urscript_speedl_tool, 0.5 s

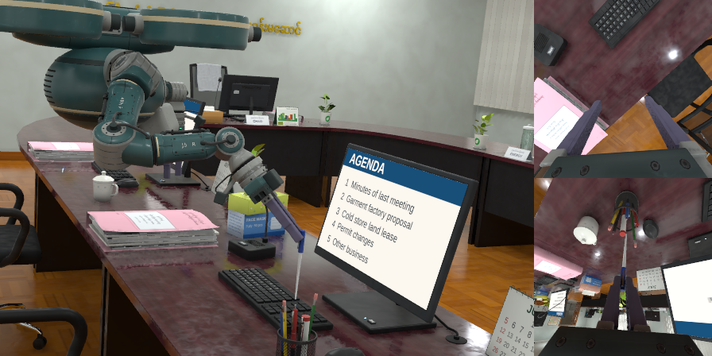R 90 355 1381, 67 72 -19, 26 1 96, 9. L -240 365 2009, 5 100 -7, -23 -6 -97, 80. Camera 656, 1 18 98, 100 -8 0

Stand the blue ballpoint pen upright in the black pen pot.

speedl(in_tool([0.102, 0.000, 0.110, 0.00, 0.00, 0.00]), a=5) # right
rq_move(253) # right
speedl(in_tool([0.000, 0.000, 0.000, 0.00, 0.00, 0.00]), a=5) # left
rq_move(0) # left
